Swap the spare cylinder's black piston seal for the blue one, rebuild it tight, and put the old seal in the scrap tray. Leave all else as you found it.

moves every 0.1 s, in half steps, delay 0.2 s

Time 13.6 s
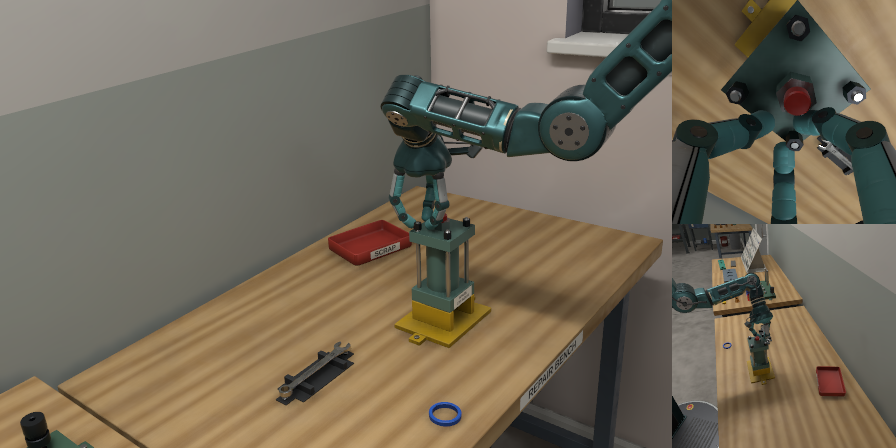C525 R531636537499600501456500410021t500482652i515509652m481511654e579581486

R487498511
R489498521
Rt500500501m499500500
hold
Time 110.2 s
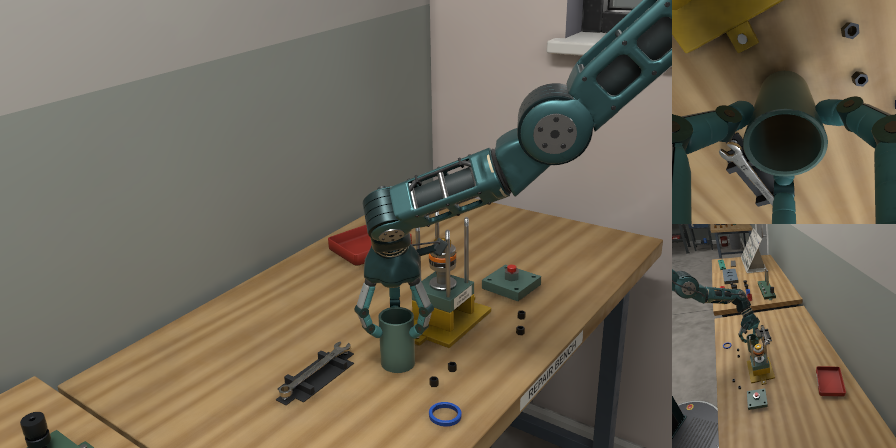C525 R514668504500600500491500400052t500465652i531518652m472516652e568576473

Ri471487488m526486488
R500498500t500511497i485493495m514493495
Rt500499500i499500500m501500500
R500494500i501500500m499500500
Rt500499500i501501500m499501500
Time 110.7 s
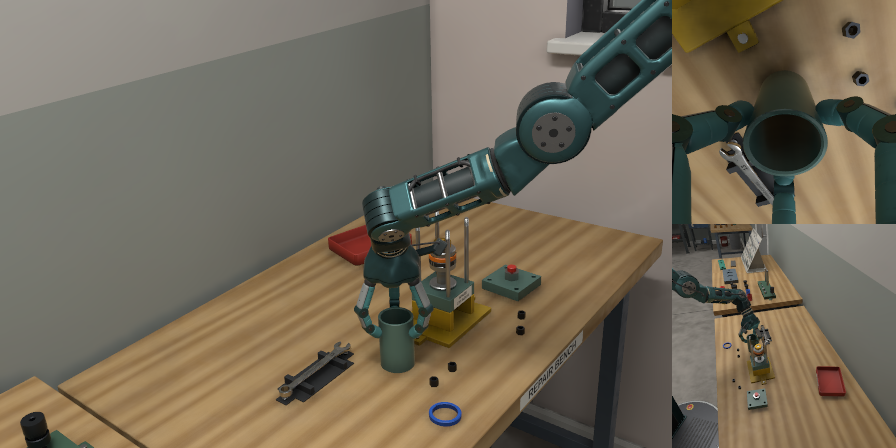C525 R514668504500600500491500400054t500464652i532519652m472516652e567576473

R502490499t500499500i501501500m499501500
R502478499t500498500i502501500m498501500
R502468499t500491500i507504500m491505500
R500460500t500486500i511506500m486508500
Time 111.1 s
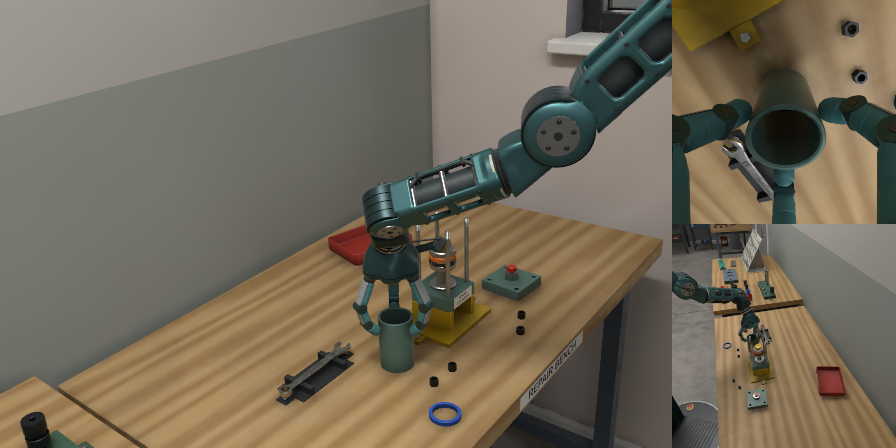C525 R514665504500600500491500400058t500462652i534520652m470518652e570579472

R506452510500496500500t500483500i514508500m483510500
R517442526497490499500t500482500i516509500m483510500
R528438545497486499500t500482500i516509500m483510500
R537440561500484500500t500482500i516510500m484509500
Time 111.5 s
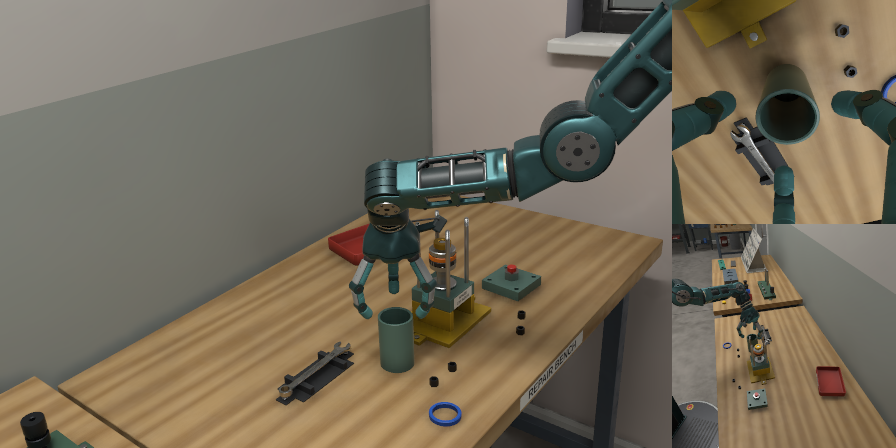C525 R515656505500600500493500400089t500447653i546526653m455526653e575582471

R542446569500484500500t500483500i516509500m484509500
R541452572500484500500t500484500i515508500m485509500
R542456574502482499500
R545458575502482499500
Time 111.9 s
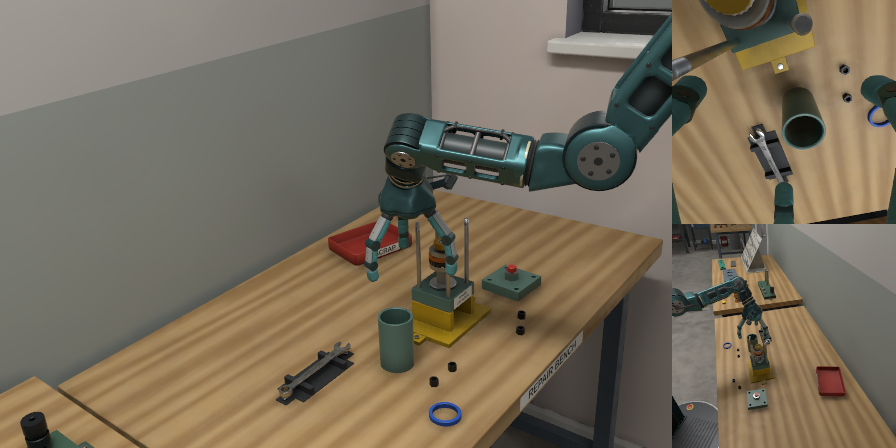C525 R524644519500600499505499400135t500424653i566538653m435538653e584587475

R547462576500484500500i501500500
R546464579500484500500
R547466580500482500500
R547470580500482500500
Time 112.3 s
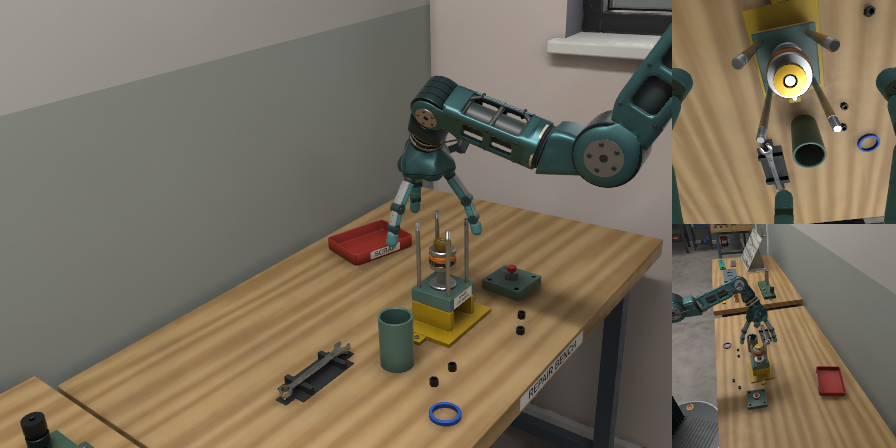C525 R534635535500600500517500402148t500416653i573542653m427542653e590589480

R545480577502484499500
R542494569502486499500
R532514550500488500500
R513536523
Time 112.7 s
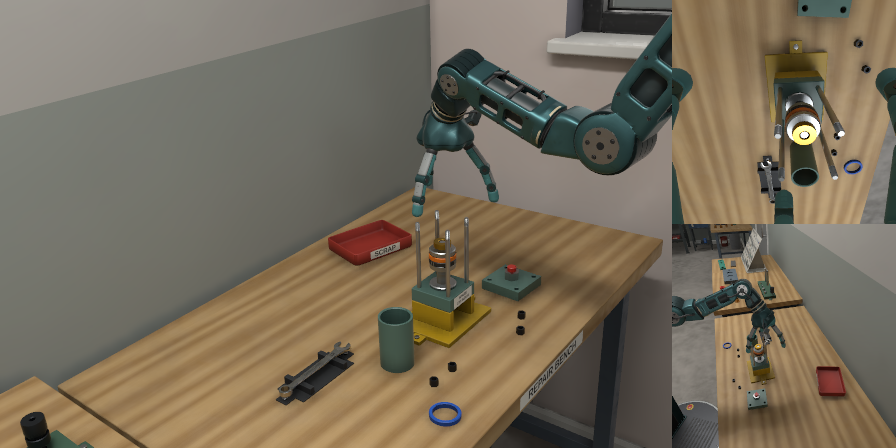C525 R544630552500600500530500405148t500416653i573542653m427542653e594588488

R501548504
R499552498
R499548498
R499542498
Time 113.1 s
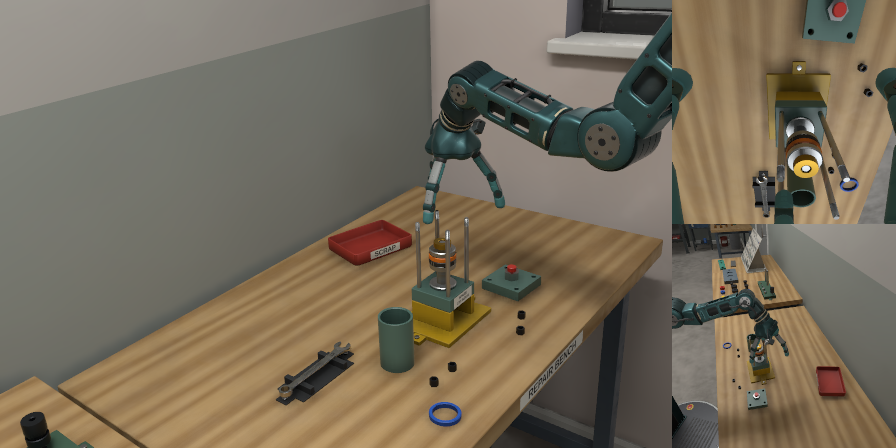C525 R547639556500600499534499406148t500416653i573542653m427542653e596588491

R505532496
R515516488
R517506483
R510500483
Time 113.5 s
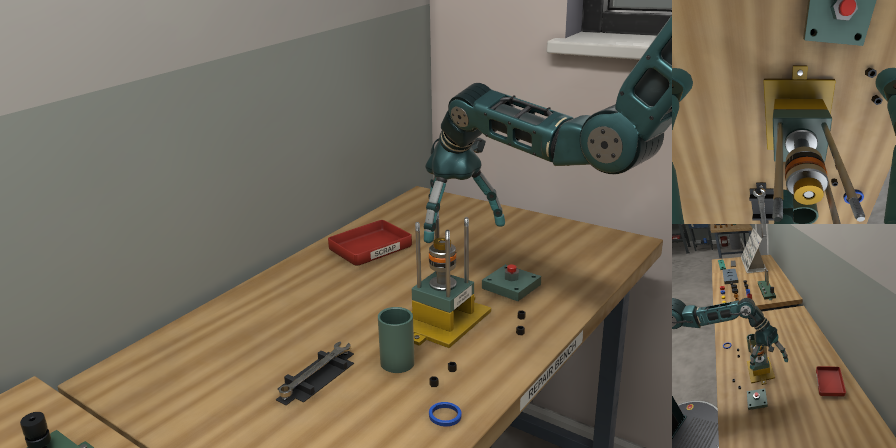C525 R548646555500600500534500406148t500416653i573542653m427542653e598589489

R511502479
R515502479m499500499
R520502479
R522504479
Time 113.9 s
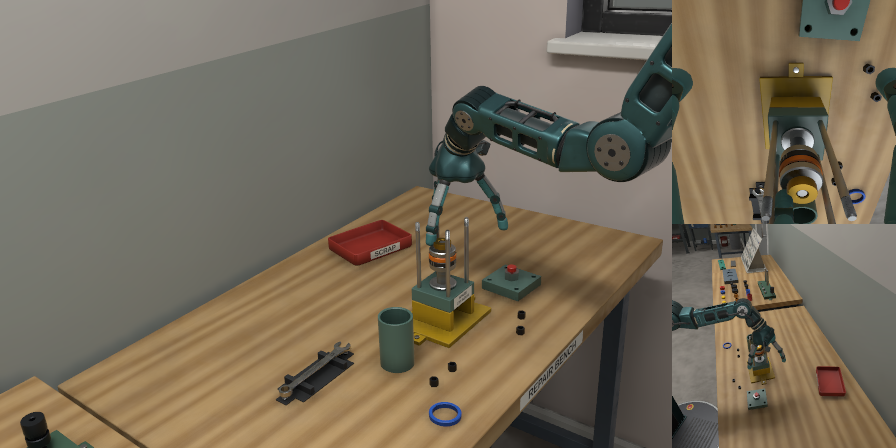C525 R548646553499600501531501405148t500416653i573542653m427542653e599591487

R525502482
R525502486m504498502
R521502494m508496504
R519504499m510494505
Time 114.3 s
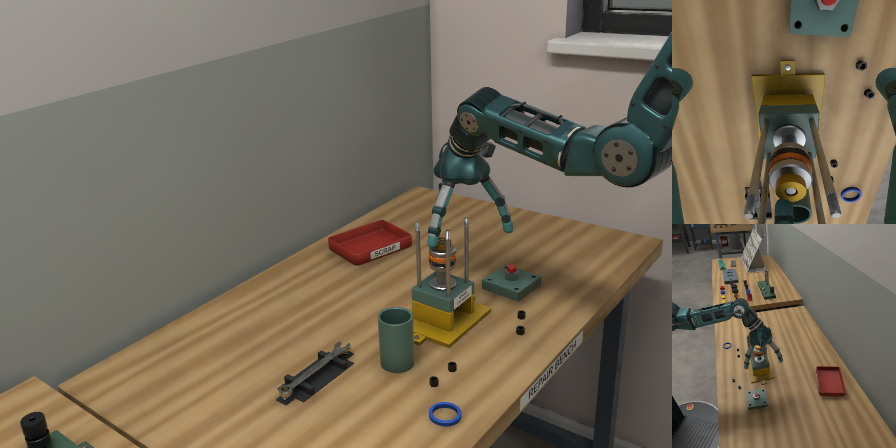C525 R550646551499600500531500405148t500416653i573542653m420546649e601591485

R516504502m512493506
R516502507m514492506
R521496505m516491507
R530486499m517490508
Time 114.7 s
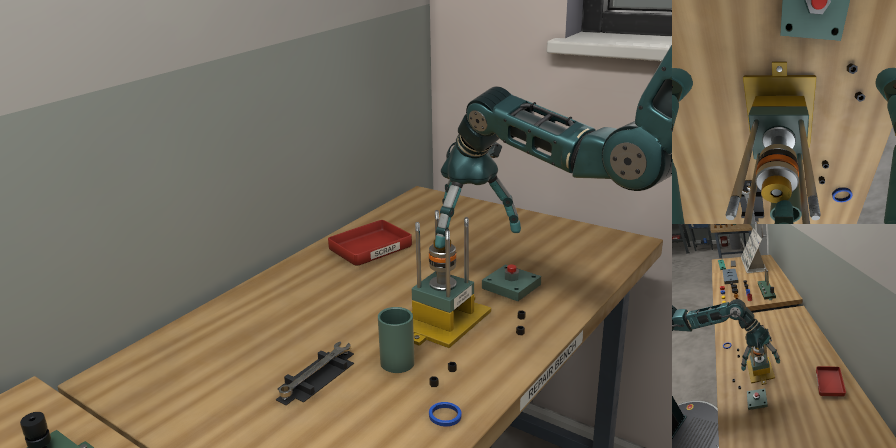C525 R553646550499600499533500406148t500416653i573542653m419547648e603593484

R516482502m517490507
R482478516
R457486532m497501499
R452512542m492505497
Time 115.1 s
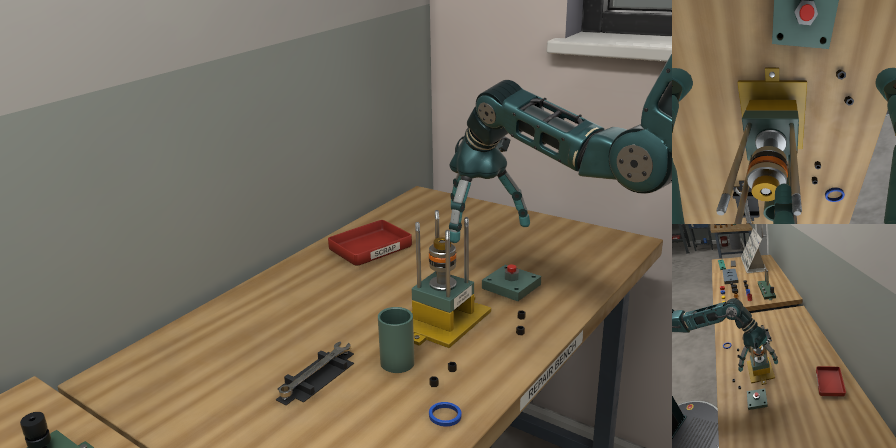C525 R555642551499600500534500406145t500416653i573542653m436537656e603592484

R466526528m491505497
R490522495
R506512476
R510504477
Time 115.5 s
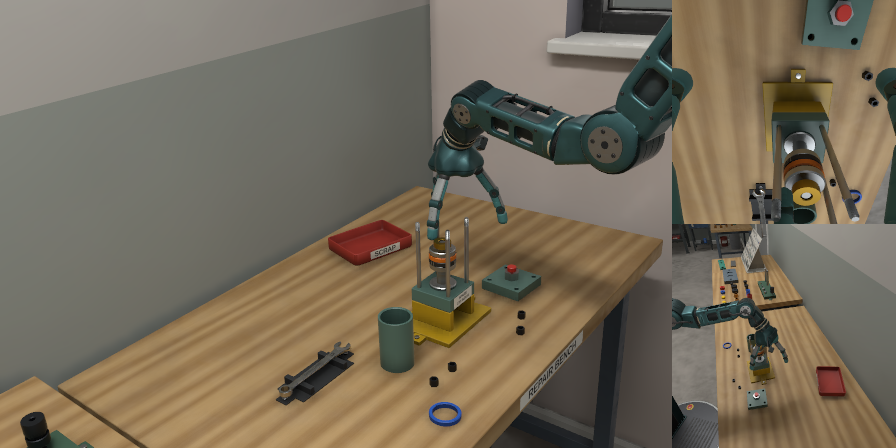C525 R548645557500600499534499406148t500416653i573542653m429541653e597588490

R512504476m498501499
R515504477m498501499
R519502482
R520500486
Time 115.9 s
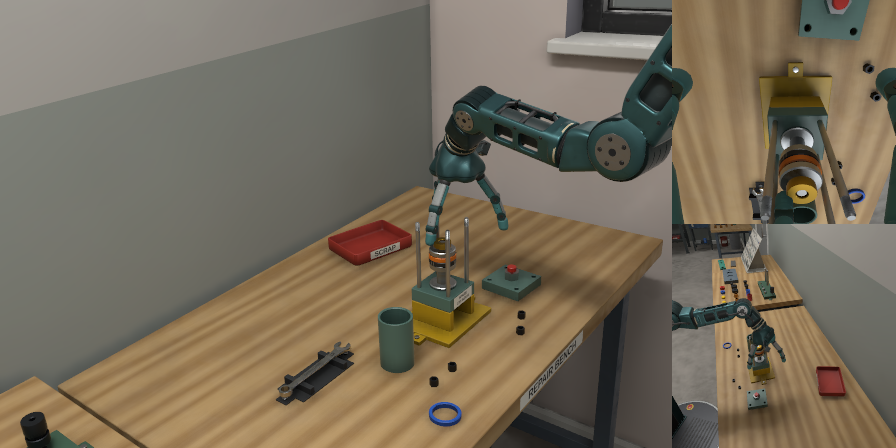C525 R548646553499600500532501405148t500416653i573542653m425543652e599590487

R520500490m505497503
R517502495m508495504
R516502498m510494505
R517502500m512493505
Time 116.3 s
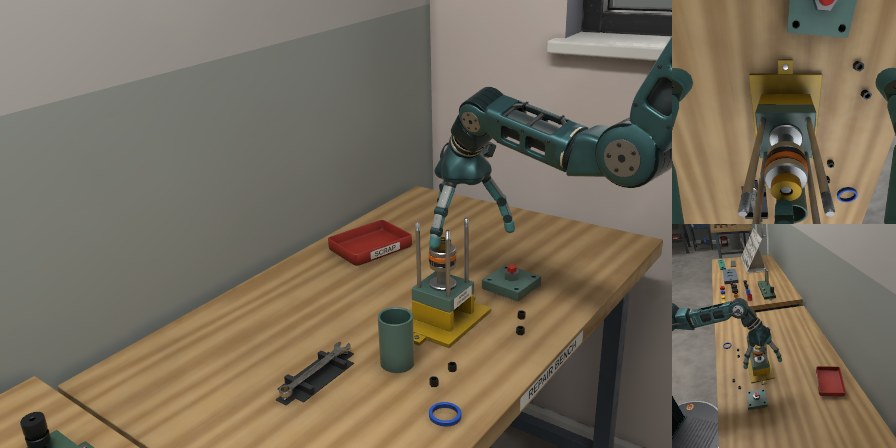C525 R551646550499600500533500405148t500416653i573542653m420546649e601592485

R519502503m513492506
R520502507m515491506
R526496505m517490507
R531486503m519489508
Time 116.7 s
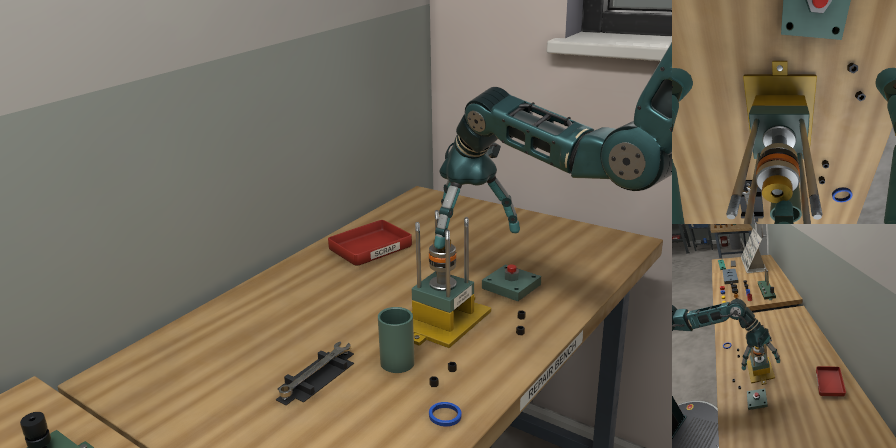C525 R553646549499600499533500406148t500416653i573542653m419547649e602592484

R516480507m519489507
R483478517
R459488531m497502499
R453512540m491505497
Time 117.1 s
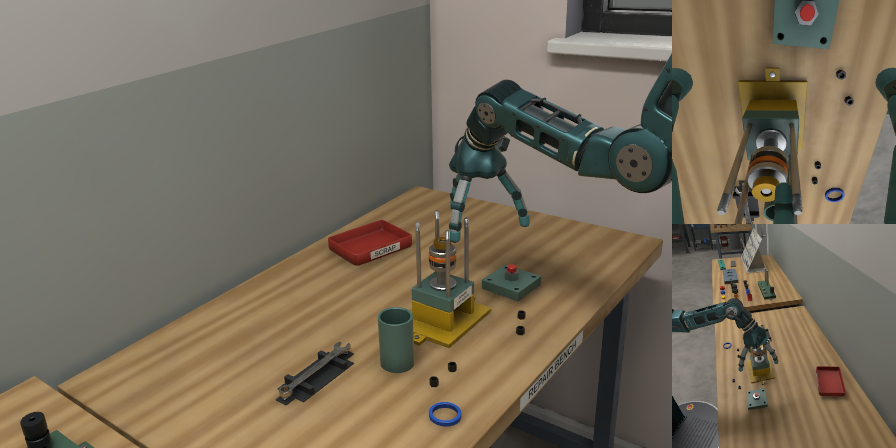C525 R555642551499600500534500406143t500416653i573542653m438536656e603592484

R466520535m490506497
R486510518
R498504505m497502499
hold
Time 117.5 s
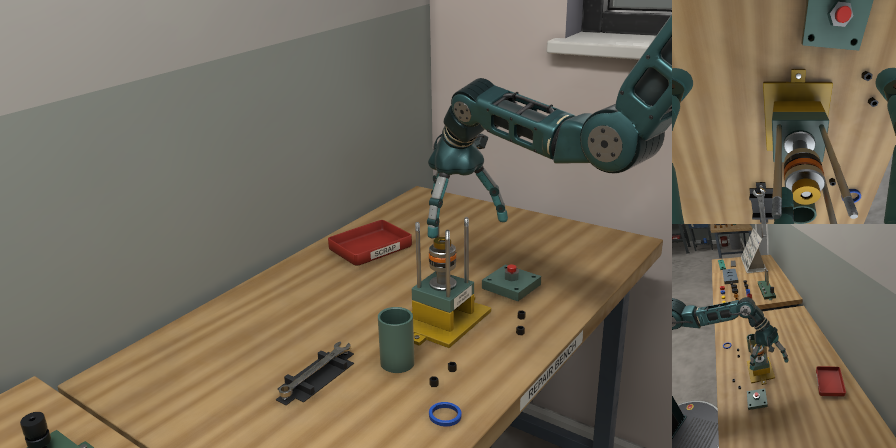C525 R548644558500600499534499406148t500416653i573542653m429541653e597588491

hold
hold
R505506485
R512512471
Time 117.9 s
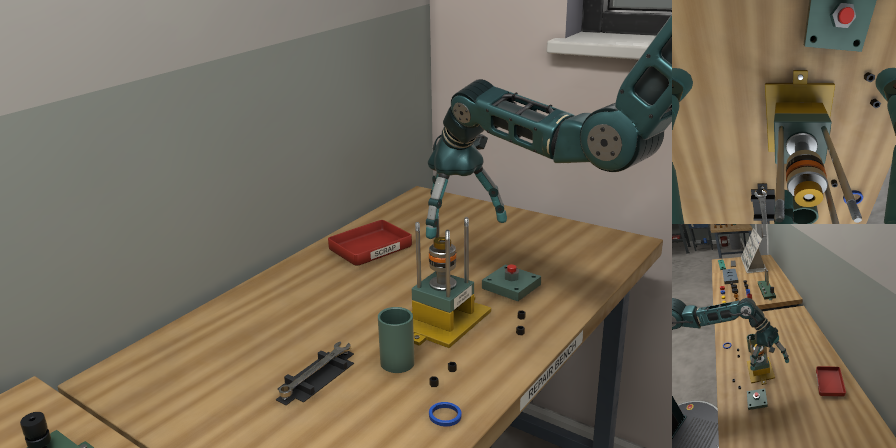C525 R548644558500600500534500406148t500416653i573542653m427542653e597588491

R514510464
R518508458
R535508465
R548504481
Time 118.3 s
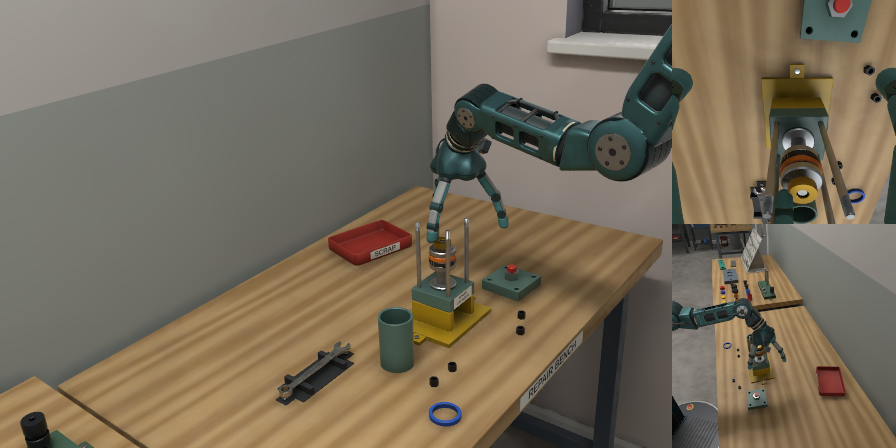C525 R549645554498600501532501405148t500416653i573542653m426543652e599590487

R547492494m508495504
R531484503m511494506
R495478515m509495504
R463480525m502499501
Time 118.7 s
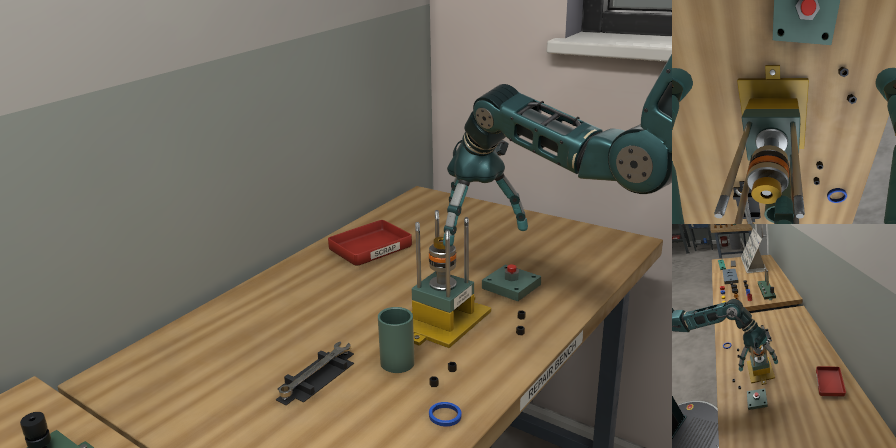C525 R557644549499600500533500406148t500416653i573542653m424544651e604593482

R452500536
R459520538m498501499
R483524511m498501499
R506518483
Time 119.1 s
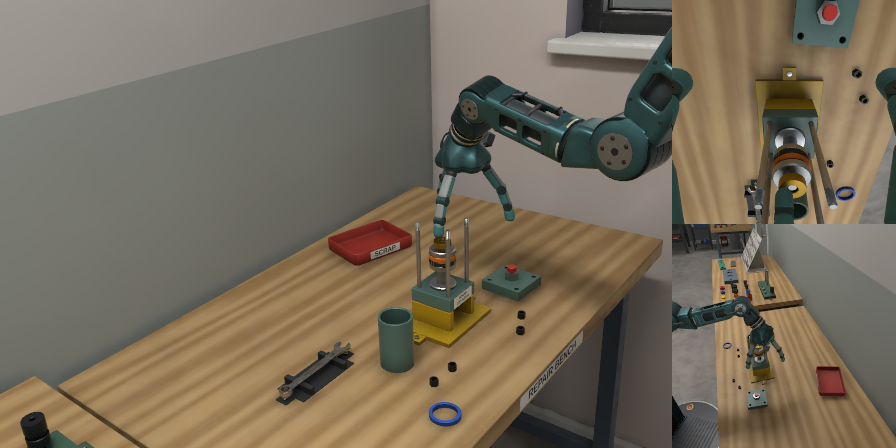C525 R550643555500600500534499406148t500416653i573542653m429541653e600590488

R515510466
R518508458
R534508461m497502499
R551502476
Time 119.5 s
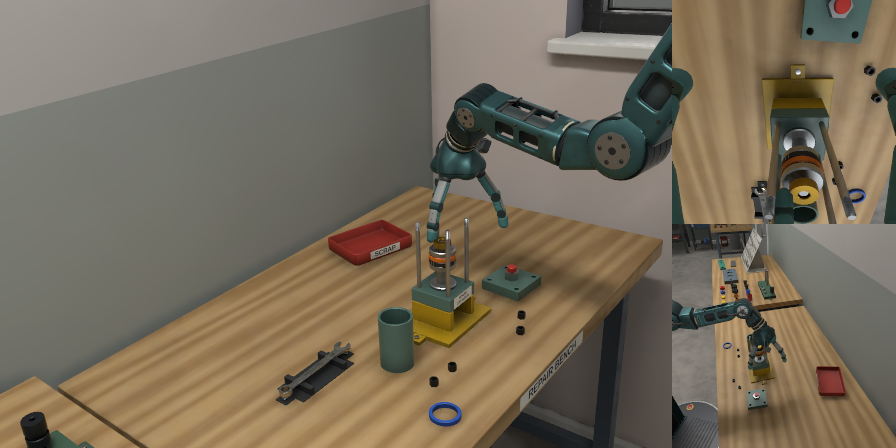C525 R549646553498600500531501405148t500416653i573542653m424544651e600591486

R550490491m508495504
R536482503m511494505
R498478516m510494505
R463480527m502499501
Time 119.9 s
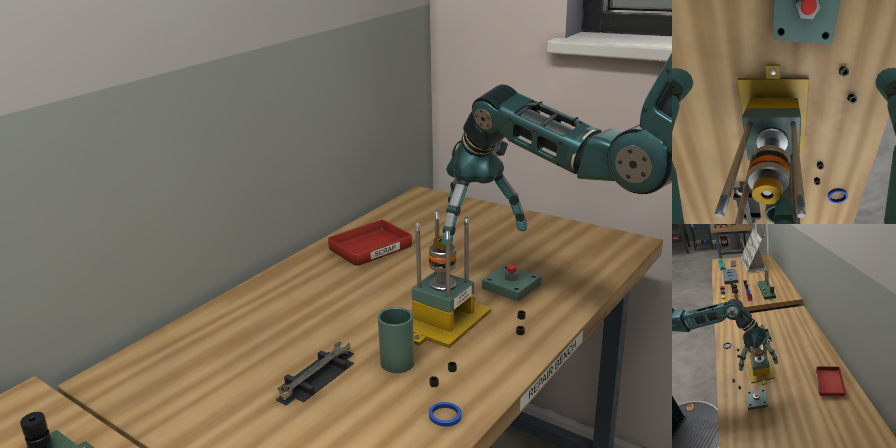C525 R557644549499600500533500406148t500416653i573542653m426543652e605593482

R450500537
R458520536m498501499
R483524511
R506518483
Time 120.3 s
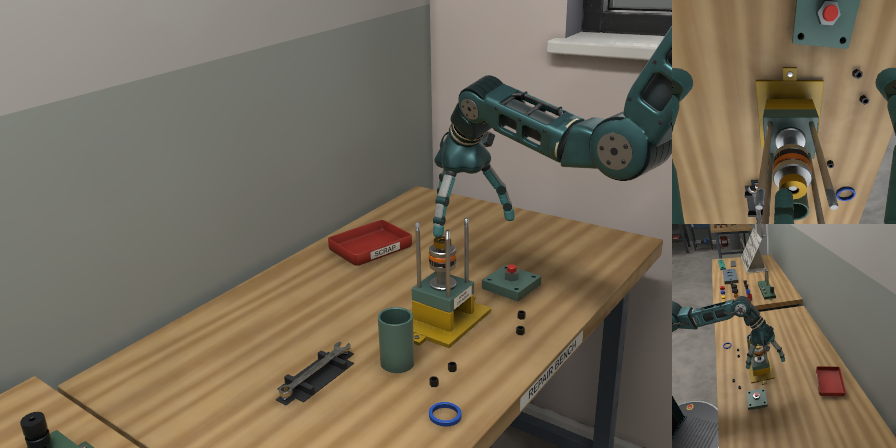C525 R550643556500600499534499406148t500416653i573542653m428541653e600590488

R515510466
R520506458
R535508463m497501499
R551502478
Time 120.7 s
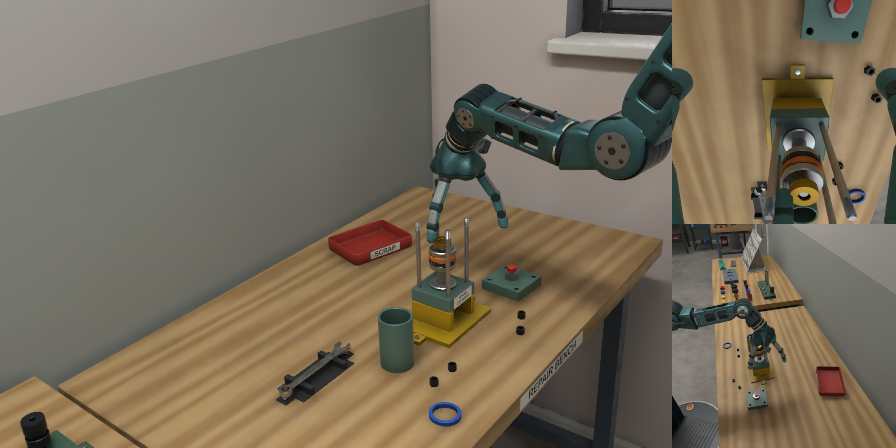C525 R549646553498600500531501405148t500416653i573542653m424544651e600591486

R550490491m508495504
R535480501m512493506
R500476515m512493506
R465480527m503498502
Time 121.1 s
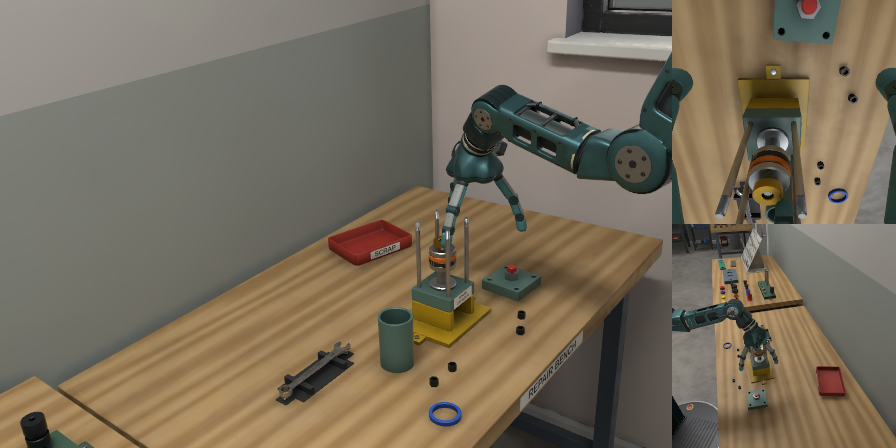C525 R557644549500600500533500406148t500416653i573542653m423545650e604593483

R450500537m499500500
R456522537m498501499
R483524511
R508518482
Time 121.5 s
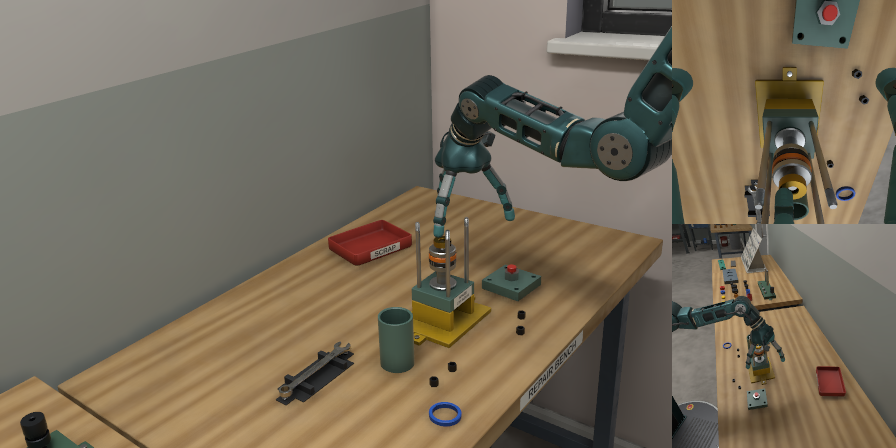C525 R550643556500600500534499406148t500416653i573542653m428541653e600590488

R515510466
R520508458m498501499
R535508463
R551504476
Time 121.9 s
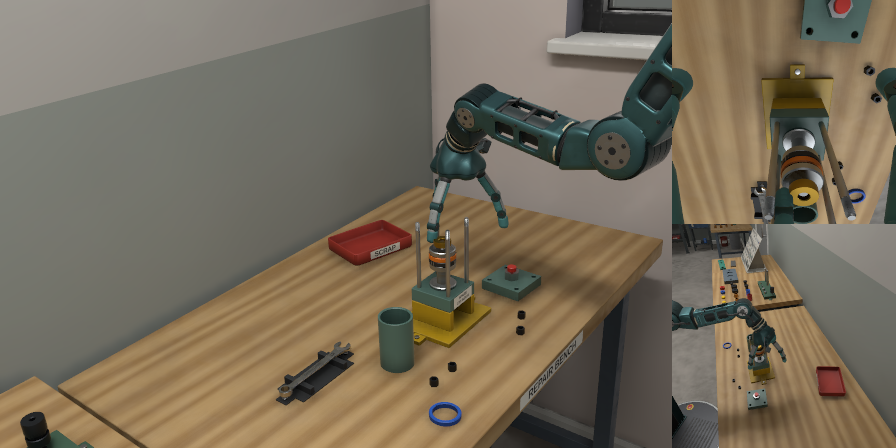C525 R549645553498600500531501405148t500416653i573542653m425543652e600591486

R550490491
R537480502m511494506
R500476515m512493506
R465480527m504497502
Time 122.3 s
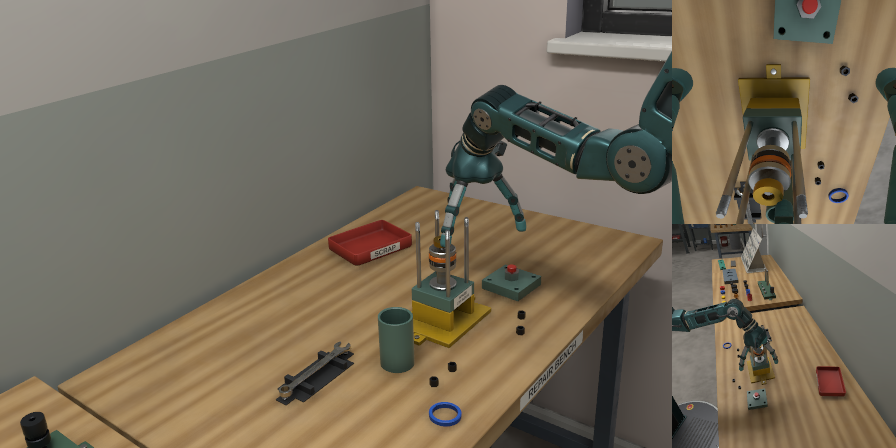C525 R556644549500600500533500406148t500416653i573542653m422545650e604593483

R450500537m501500500
R456522537m498501499
R483524511
R510518481
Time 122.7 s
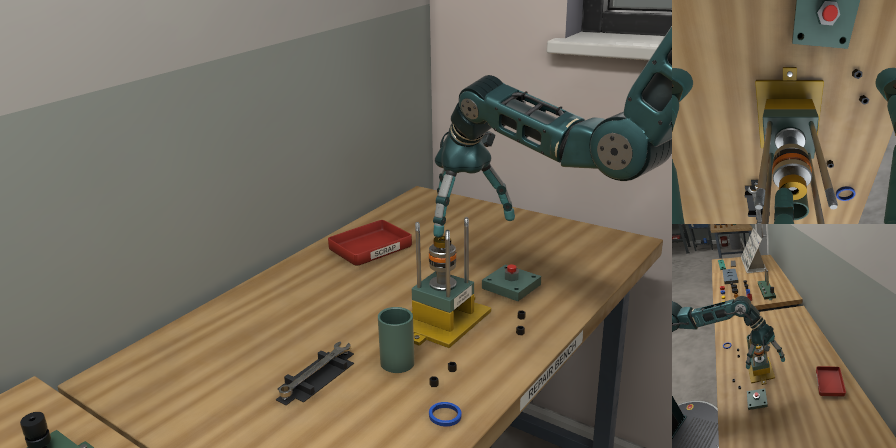C525 R549644557500600499534499406148t500416653i573542653m427542653e598589490

R517510466
R518508458
R534508461m497502499
R552504475
